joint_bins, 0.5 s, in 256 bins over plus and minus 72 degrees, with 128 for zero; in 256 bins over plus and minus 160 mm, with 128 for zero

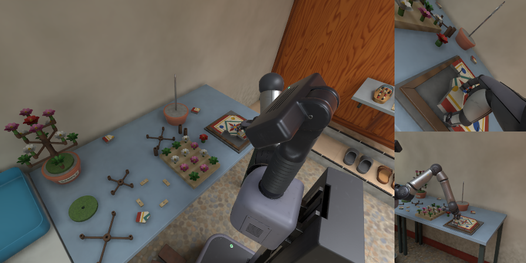R joints 152 37 -69 115 94 -48 -142, 256 -504 53, 4 1 -100, 98 -21 3, 36, tips 12 7 105, 13 72 106, 5 37 53, -9 36 46. Torso joints 727. Base. Camera 98 372 867, 33 -64 -69, -86 -50 5

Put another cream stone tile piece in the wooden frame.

125 133 128 126 131 121 124 64 129 129 128 128 128 128 128 128 128 128 128 128 128 128 128 128
